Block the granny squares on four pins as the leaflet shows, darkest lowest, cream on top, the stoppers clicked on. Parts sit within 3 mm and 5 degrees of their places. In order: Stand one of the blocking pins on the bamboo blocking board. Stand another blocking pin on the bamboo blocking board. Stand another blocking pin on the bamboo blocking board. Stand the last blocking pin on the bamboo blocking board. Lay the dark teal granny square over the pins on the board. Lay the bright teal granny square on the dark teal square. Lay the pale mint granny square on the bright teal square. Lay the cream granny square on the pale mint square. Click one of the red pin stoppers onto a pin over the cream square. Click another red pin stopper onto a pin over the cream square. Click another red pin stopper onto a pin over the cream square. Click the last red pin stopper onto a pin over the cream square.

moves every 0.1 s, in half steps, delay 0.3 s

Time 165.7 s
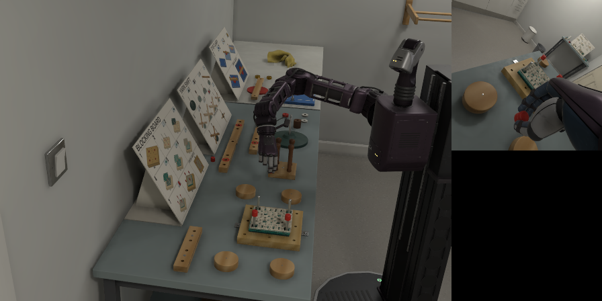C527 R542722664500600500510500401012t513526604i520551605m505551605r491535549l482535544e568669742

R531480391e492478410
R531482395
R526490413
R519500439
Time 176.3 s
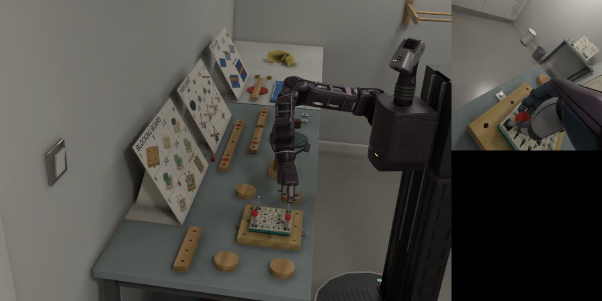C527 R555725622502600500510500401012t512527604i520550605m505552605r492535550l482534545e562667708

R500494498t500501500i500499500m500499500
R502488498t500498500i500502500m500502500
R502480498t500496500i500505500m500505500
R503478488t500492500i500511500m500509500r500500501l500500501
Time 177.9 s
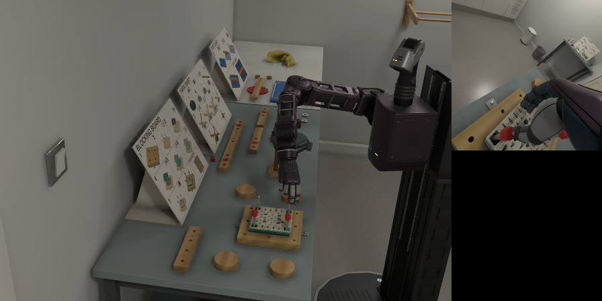C527 R555720615500600502510502401030t512518605i520561605m505561605r492534555l482533549e563664702

R500522498
R498524500
R498522500
hold
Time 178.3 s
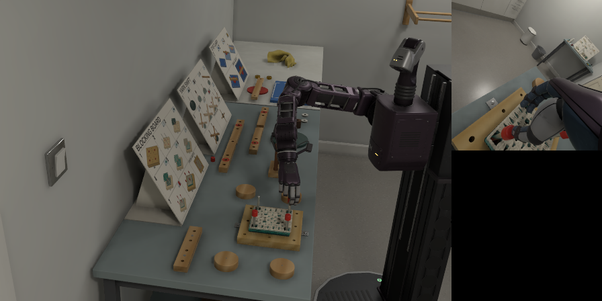C527 R555721615500600501510501401030t513519604i520561605m505561605r492534555l482533550e563665701

R500516498500500500500t500498501
R502506500
R502496504
R501490514t500498501
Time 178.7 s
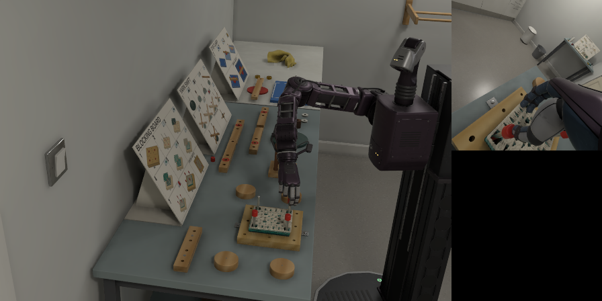C527 R555722615500600502510502401029t513519604i520561605m505561605r492534555l482533550e563665701

R501490524496500500500
R502500532496500500500t500501500
R503516526t500501499
R501526514
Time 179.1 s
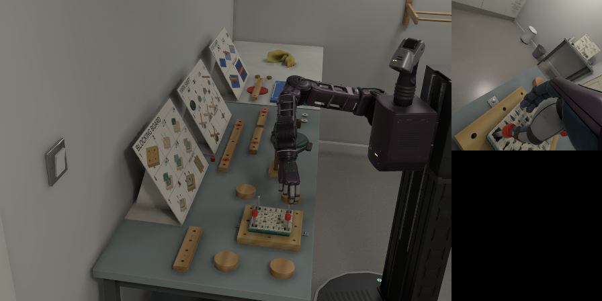C527 R555721617500600502510502401031t513517605i520561605m505561605r492534555l482533550e563664703

R502524502
hold
hold
hold
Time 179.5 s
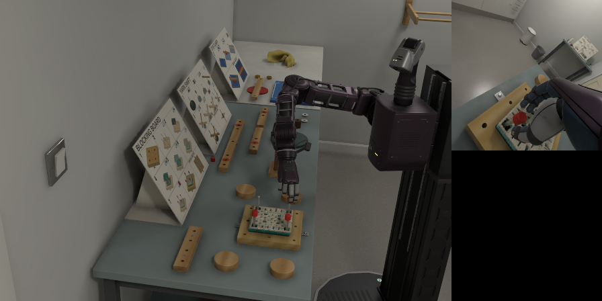C527 R555724622500600500510500401030t513518604i520561605m505561605r492534555l482533550e562666708

hold
Rt500504500i500495500m500495500
hold
Rt500504500i500494500m500495500
Rt500504500i500494500m500495500
Ri500494500m500495500
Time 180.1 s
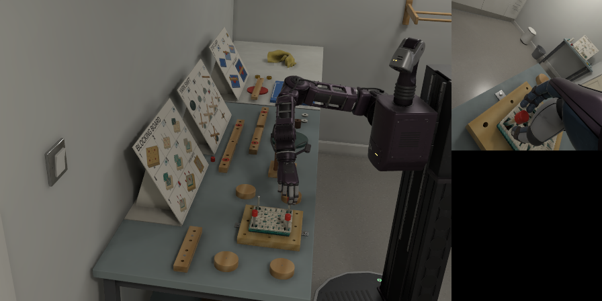C527 R555725622500600501510501401030t513518604i520561605m505561605r492534555l482533550e562667708

Rt500504500i500494500m500495500
Rt500504500i500494500m500495500
Rt500502500i500494500m500495500
Ri500498499m500499499
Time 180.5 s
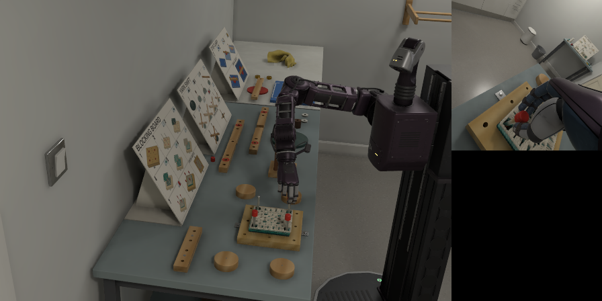C527 R555725622500600501510501401017t513523604i520552606m505553606r492534555l482533550e562667708

Rt500507498i499497498m500498498r500500499l500500499
Rr500500497l500500498
R502492498t501509498i499496499m500496499
R502484500t501507498l501500498e502488500
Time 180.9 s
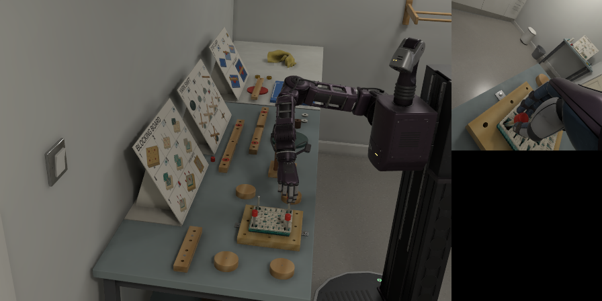C527 R555725622500600500510500401013t513523605i520548606m505550606r492534555l482533550e562667708

R498482502r500500498l501500498e502490504
R494486504e502492504
hold
hold
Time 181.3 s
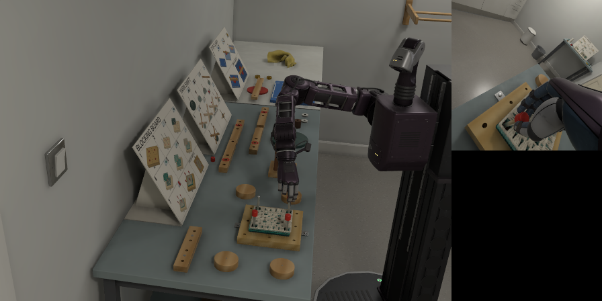C527 R555723622500600501510500401011t513525604i520548606m505550606r492534552l482533548e562666708

Rr499501499l500501499
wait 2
R506504496
R508510494
R508516496
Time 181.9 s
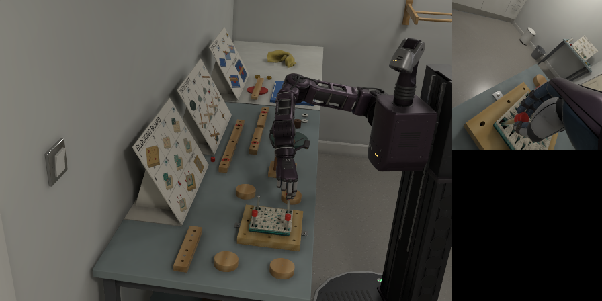C527 R554722622500600500510500401011t513525604i520548606m505550606r491534550l482534545e563665709

R504516498
hold
hold
hold
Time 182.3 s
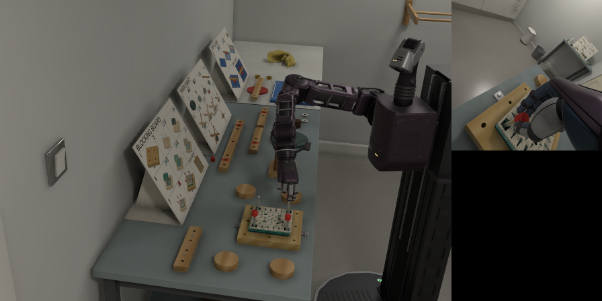C527 R555724622500600501510501401011t513525604i520548606m505550606r491535550l482534545e563665708

Rt500505499i499497499m500497499
R502496500t500502500i500499500m500499500
R502490500t500499500i500501500m500501500
R502484498t500497500i500503500m500503500
R502470498t500495500i500505500m500505500
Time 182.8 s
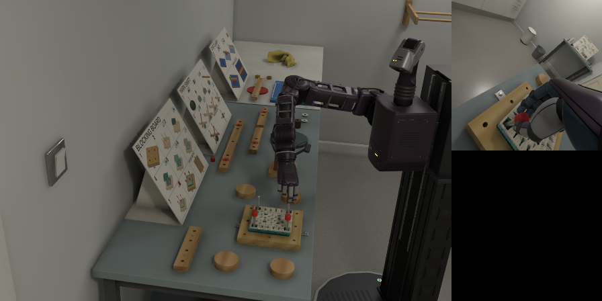C527 R555725622500600501510501401012t513524604i520548606m505550606r491535550l482534545e562666708

R502460498t500491499i500513499m500511499r500500502l500500501
R502458500t500496500i500511500m500508500r500500503
R502468500i500507500m500505500
R502480500l500500501
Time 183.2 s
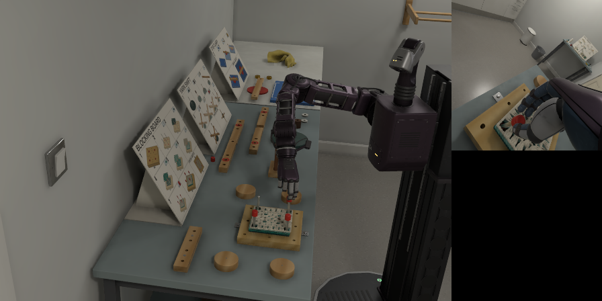C527 R555720622500600500510501401020t513520605i520552606m505554606r491535550l482534545e563664708

Rt500501500r500500502l500500501
Rl500500501
Rl500500501
Rr500500501l500500501
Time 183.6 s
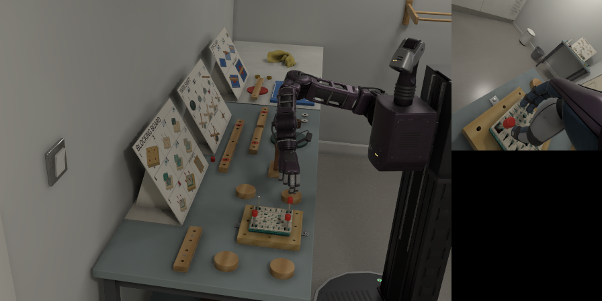C527 R555715622500600500510500401031t513517605i520561606m505561606r491534553l482534547e563662709

R498498506498502500500l500500501
R489492519498504500500e501490520
R476486543500510500500r500499501
R463480564500516500500
R452476582500522500500
R446476592500524500500
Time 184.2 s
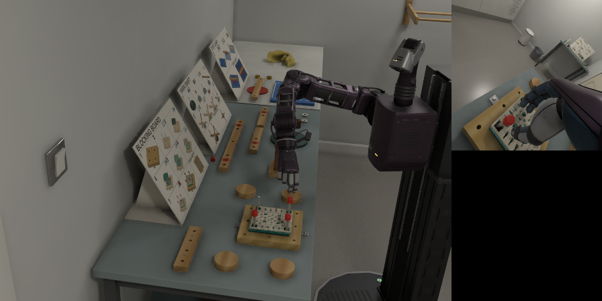C527 R554714623500600500509500400030t513518604i520561606m505561606r491534555l481534548e563661711

R443478593502524500500e516488575
R443480593502524500500e521488571
R443482593502524500500e521494567
R443486593500526500500e521500563
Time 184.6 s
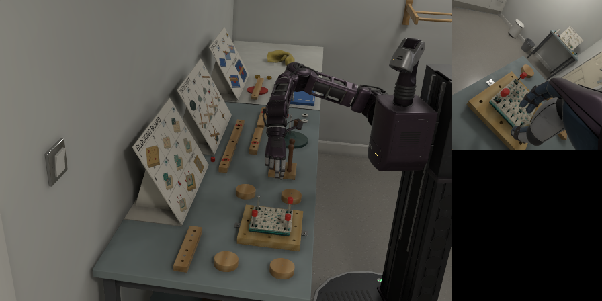C527 R546711637500600499497499400030t513518604i520561606m505561606r491533556l481534549e565659725

R441490593500526500500
R441492595502526500500
R443496593502526500500
R443500593500526500500e520510543
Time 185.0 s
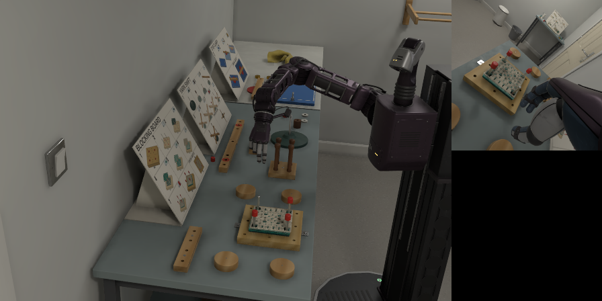C527 R533707659500600499477500403030t513518604i520561606m505561606r491533556l481534549e569658739

R443506595500524500500e516514537
R443512593502524502500e513512529
R444520591502524502500
R444526591502526502500
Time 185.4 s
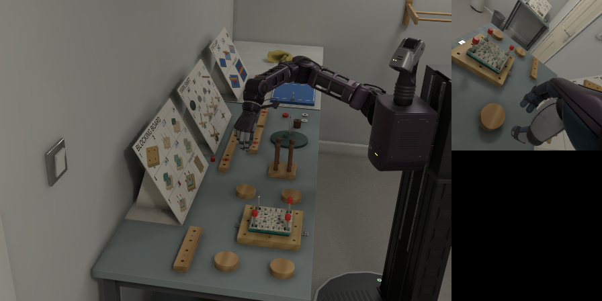C527 R520706678501600499460500408030t513518604i520561606m505561606r491533556l481534549e573660749

R446534590500526500500
R448544586500528500500
R450554582502528500500e498526504
R452562578502526502500
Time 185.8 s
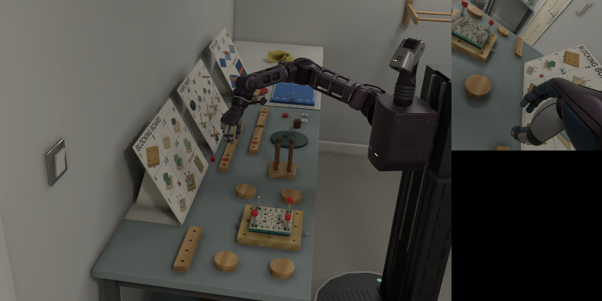C527 R508710698500600499445499417030t513518604i520561606m505561606r491533556l481534549e575664754

R457566572502524502500
R461568564500522500500
R470560547500520500500
R485548525502516502500
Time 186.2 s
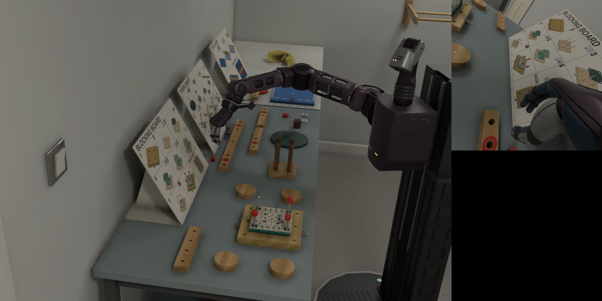C527 R498720715500600499430500429030t513518604i520561606m505561606r491533556l481534549e574670755

R496528510502512502500
R500510502
hold
hold
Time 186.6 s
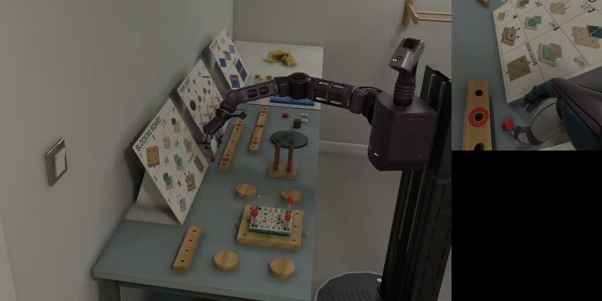C527 R491733726501600499421500439030t513518604i520561606m505561606r491533556l481534549e573678754

hold
hold
hold
hold
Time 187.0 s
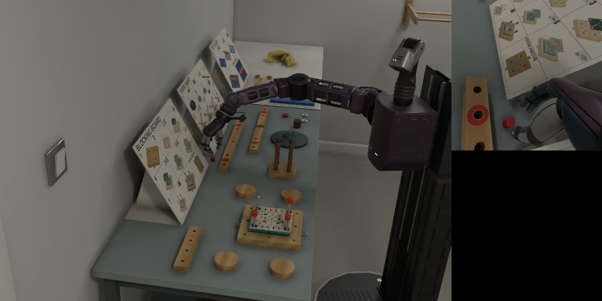C527 R491735726500600500419500441030t513518604i520561606m505561606r491533556l481534549e573679754

R502498496
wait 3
R502510498t500503499i500497499m500498499l501499501
R502524496t500510498i499493498m500494498r500501498l501499500
R502534496t500504499i500497499m500497499r500500499l501499501
R502536498t501510498i499495499m500495499r500500498l500500499
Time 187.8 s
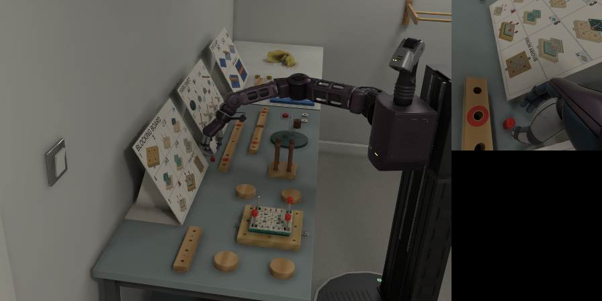C527 R491735726500600500419500441030t513518604i520561606m505561606r491533556l481534549e572679754

R502532500t500496501i500503501m500502501r500500501l500500501
R504528500i500503501
R502516498
hold
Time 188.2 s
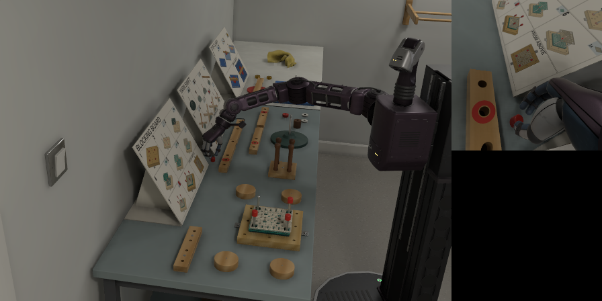C527 R491742726500600500419500441016t514526603i519555604m505555604r491534554l482533549e572682753

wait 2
Rt500504500i500495500m500495500
hold
Ri500495500m500495500
Rt500503500i500495500m500495500
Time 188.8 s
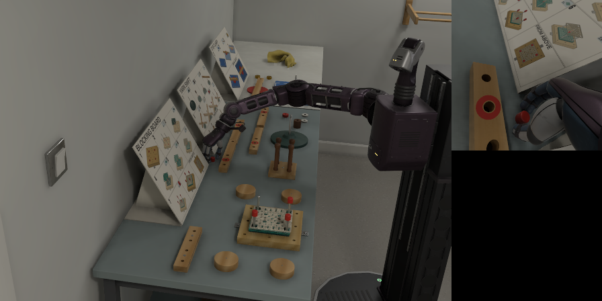C527 R491745726500600500419500441026t513520604i520559605m505558605r491534556l482533550e572685752

Rt499503500i500495500m500495500
Ri500495500m500495500
Rt500498500i500495500m501500500
Ri500494500m500501499
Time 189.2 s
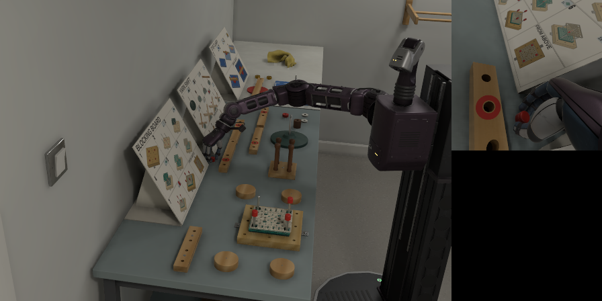C527 R491745726500600500419500441016t513524604i520553605m505552605r491534556l482533550e572685752

Rt500505499i500499499m500497499
Rt501511497i499499498m500495498r500500497l500500498
R502490498t501508499i499500499m500496499
R502472498t501507499e504476504
